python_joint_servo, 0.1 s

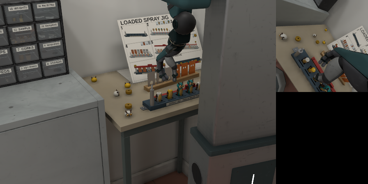R joints -11 78 132 -58 -18, 326 54 107, -9 -20 -97, 89 41 -17, 33, tips 15 23 124, 23 71 125, 7 71 125. Torso joints 942. Base. Camera -693 450 551, 88 -23 -42, -27 -96 -2
arm.servo_j([-0.184, 1.370, 2.301, -1.019, -0.307])
arm.gripper.move(0.033)
arm.move_thumb(0.015, 0.023, 0.124)
arm.move_index(0.023, 0.071, 0.125)
arm.move_middle(0.007, 0.071, 0.125)
torso.move(0.942)
base.move(0.000, 0.000, 0.000)

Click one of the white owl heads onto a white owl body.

arm.servo_j([-0.409, 1.269, 2.282, -0.749, -0.460])
arm.move_index(0.023, 0.070, 0.125)
